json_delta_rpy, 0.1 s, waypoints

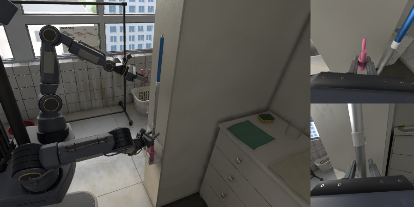R 645 155 840, 80 59 -12, 59 -81 0, 34. L 589 255 1177, 92 -15 -37, -16 -99 0, 21. Base. Camera 344 -795 1715, 24 80 -55, 97 -24 7

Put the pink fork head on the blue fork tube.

{"right": {"position": {"x": 2.9, "y": -3.2, "z": -0.7}, "rotation": {"roll": 0.5, "pitch": -0.4, "yaw": -12.8}}, "left": {"position": {"x": 4.3, "y": -18.7, "z": 72.6}, "rotation": {"roll": 0.0, "pitch": 0.2, "yaw": 2.5}, "grip": 0.10}, "base": {"forward": -0.1, "left": -0.5, "turn_left": 0.0}}
